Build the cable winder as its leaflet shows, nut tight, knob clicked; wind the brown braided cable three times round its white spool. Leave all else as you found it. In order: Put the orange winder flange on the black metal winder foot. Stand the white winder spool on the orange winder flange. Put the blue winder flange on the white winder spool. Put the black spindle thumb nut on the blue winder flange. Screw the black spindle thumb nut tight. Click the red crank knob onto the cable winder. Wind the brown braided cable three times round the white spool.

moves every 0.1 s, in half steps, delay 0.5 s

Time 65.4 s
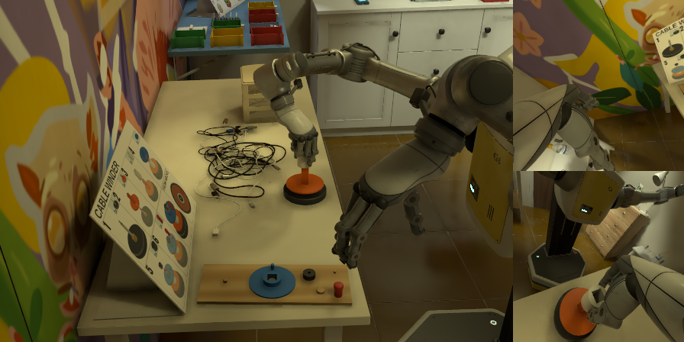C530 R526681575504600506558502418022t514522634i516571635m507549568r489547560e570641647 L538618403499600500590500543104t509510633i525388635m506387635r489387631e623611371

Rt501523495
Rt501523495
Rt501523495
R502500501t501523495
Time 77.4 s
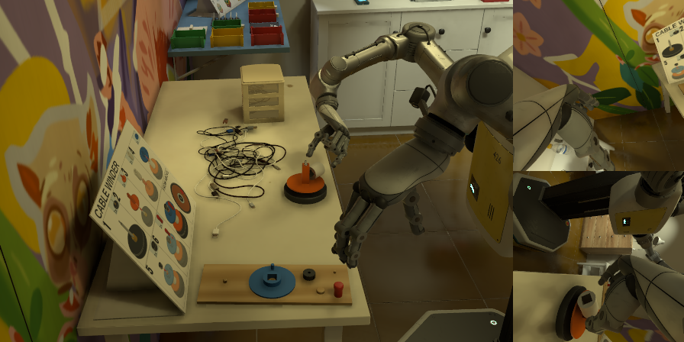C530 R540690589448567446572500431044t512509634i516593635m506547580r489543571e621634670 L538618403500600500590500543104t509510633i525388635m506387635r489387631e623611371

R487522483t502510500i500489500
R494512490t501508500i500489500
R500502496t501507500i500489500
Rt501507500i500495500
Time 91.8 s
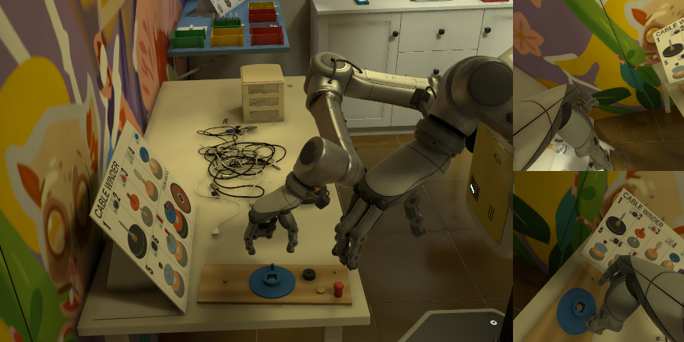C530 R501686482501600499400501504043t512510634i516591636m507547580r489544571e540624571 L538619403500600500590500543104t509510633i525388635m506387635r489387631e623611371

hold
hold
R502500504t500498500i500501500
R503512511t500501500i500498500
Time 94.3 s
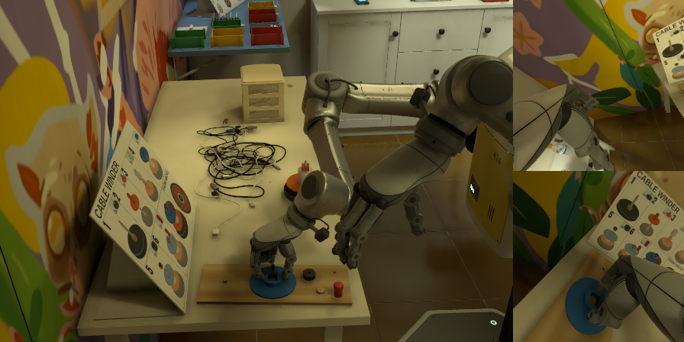C530 R501703483500600500400500504022t514522634i517572635m507547571r489545563e538635570 L538619403500600500590500543104t509510633i525388635m506387635r489387631e623611371

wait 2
R502480501e502486497
R502458501e504470500
R502438501t501511498i501490498m500501499e506462501
R502432504t501510498i501491498e507464504
R504432509e508464507
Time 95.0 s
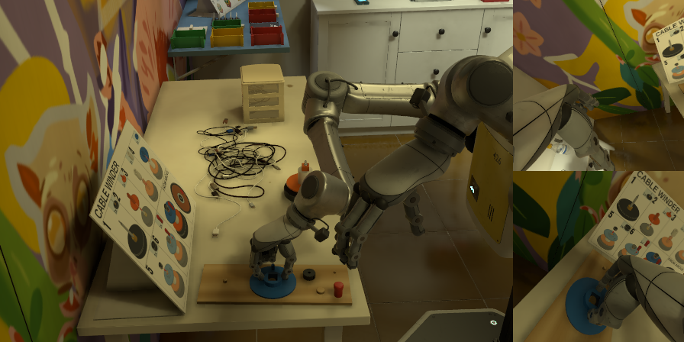C530 R501703483500600500400500504022t514522634i517572635m507548568r489546561e538635570 L538619403500600500590500543104t509510633i525388635m506387635r489387631e623611371

R506440517500498500500t501510499i501490498e507466516
R510450534500486500500
R516462556500470500500
R523474583500458500500t501511498i501489497
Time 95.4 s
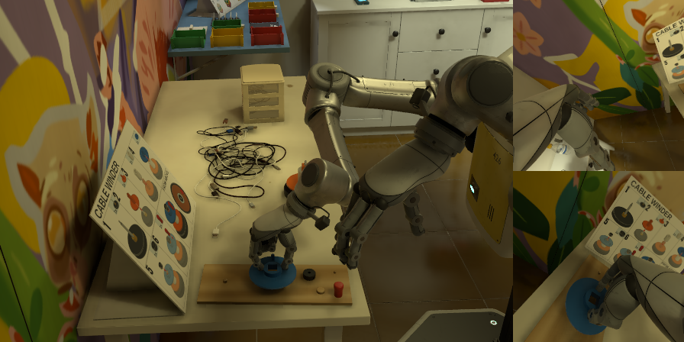C530 R501692483500600499400500504022t514522634i516573635m507549568r489546561e539628571 L538619403500600500590500543104t509510633i525388635m506387635r489387631e623611371

R528482602501452498500t501513498i502487497
R530488610501450498500t502515497i503485496e536500644
R530490610499450497500t502518496i503483495e548500639
R531488609499448497500t502520495i503481494e559502637
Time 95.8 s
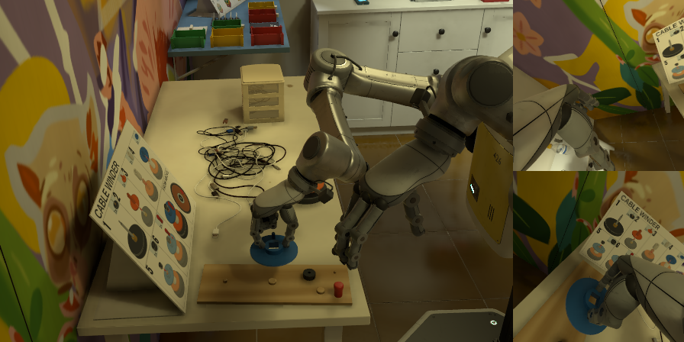C530 R503682490499600500400499494023t514522634i516573636m507549567r489546561e541622581 L538619403500600500590500543104t509510633i525388635m506387635r489387631e623611371

R531488609500448500500t502522495i503479494e569498627
R530488610500448500500t502521495
R529488612501448498500t502521495
R529486609499448497500t502521495i502479493
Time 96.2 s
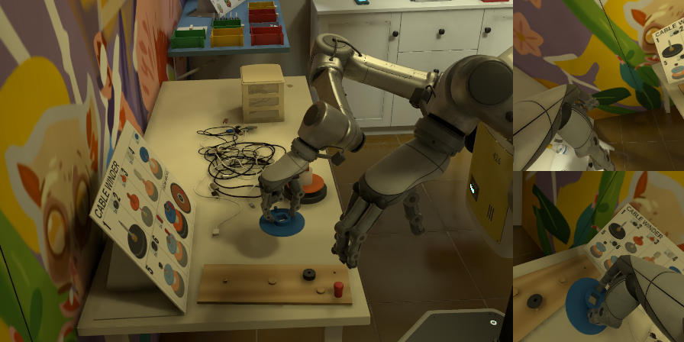C530 R508679511499600500409499459022t514522634i517572636m507549567r489546561e548621611 L538619403500600500590500543104t509510633i525388635m506387635r489387631e623611371

R529488609499448497500t502521495
R529488612501450498500t502521495
R529488609501450498500t502521495
R530488608501448498500t502521495
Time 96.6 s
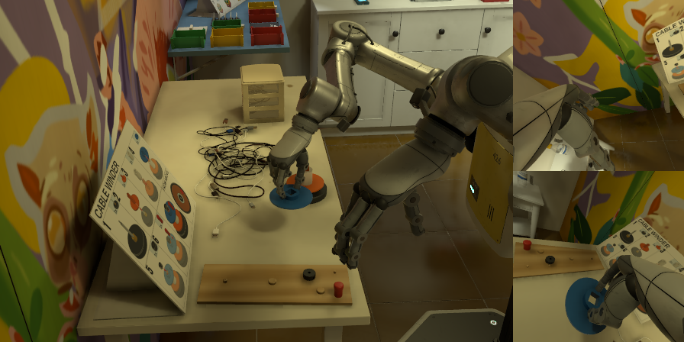C530 R515677534499600500431499428021t514523634i517572636m507549567r489546561e565620636 L538619403500600500590500543104t509510633i525388635m506387635r489387631e623611371

R529490605501450498500t502521495
R524500581499460497500t502521495
R516514556500470496500t502521495e515508511
R508524530502484497500t502521495
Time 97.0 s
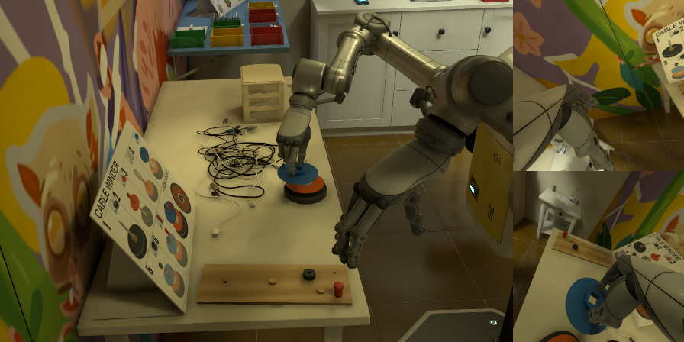C530 R521675557499600500462499408022t514523634i516572635m507549567r489546561e582620651 L538618403500600500590500543104t509510633i525388635m506387635r489387631e623611371

R504526514t502521495
R504518505t502518496i503483495
Rt501511498i502489497r500501499
Rt501509498i501491498
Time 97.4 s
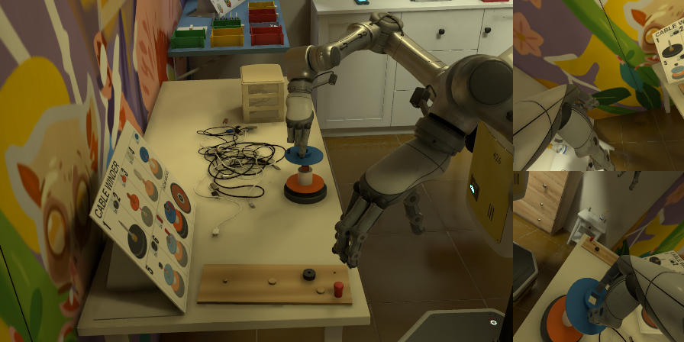C530 R525675575499600499491499400022t514522634i516572635m507549567r489546561e591622657 L538618403499600500590500543104t509510633i525388635m506387635r489387631e623611371

Ri501491498
hold
hold
R501498498
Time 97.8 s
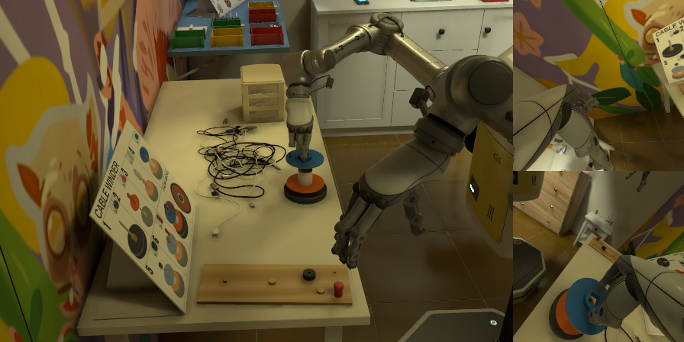C530 R526679576500600499492499400022t514522634i516572636m507549567r489546560e591623658 L538618403500600500590500543104t509510633i525388635m506387635r489387631e623611371

R501498494499500497500
R501502494499500495500
R502506497
R503508499
R503508499
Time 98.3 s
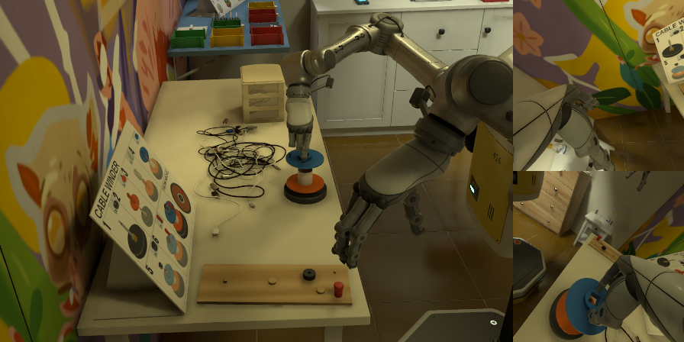C530 R526679576500600500492500400023t514522634i516572636m507549567r489547560e591623658 L538618403500600500590500543104t509510633i525388635m506387635r489387631e623611371

R502508501
R502508501
R502508501
R502510501
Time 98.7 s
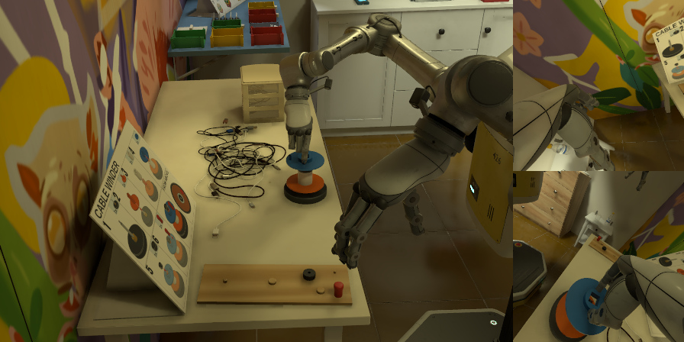C530 R526680575503600499492499400023t514522634i516572636m507549567r489547560e590624657 L538619403500600500590500543104t509510633i525388635m506387635r489387631e623611371

R503510499
R503508499
R502508501
R502508501
